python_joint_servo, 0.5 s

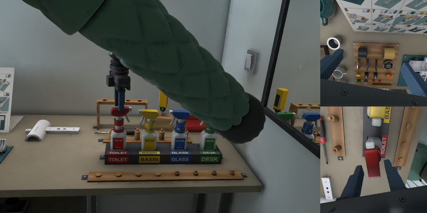R joints 32 46 -44 113 55 -101 109, 668 -268 1026, 0 0 -100, -88 -47 0, 40. L joints 35 66 -37 99 71 -94 23, 717 569 1107, 0 0 -100, 0 -100 0, 110. Torso joints 929. Base. Camera -257 -467 1383, 93 5 -35, 8 -99 7
right.servo_j([0.565, 0.804, -0.765, 1.974, 0.967, -1.764, 1.909])
right.gripper.move(0.040)
left.servo_j([0.612, 1.150, -0.637, 1.728, 1.235, -1.635, 0.393])
left.gripper.move(0.110)
torso.move(0.929)
base.move(0.000, 0.000, 0.000)

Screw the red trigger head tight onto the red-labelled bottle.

right.servo_j([0.695, 0.875, -0.930, 1.978, 1.057, -1.683, 0.955])
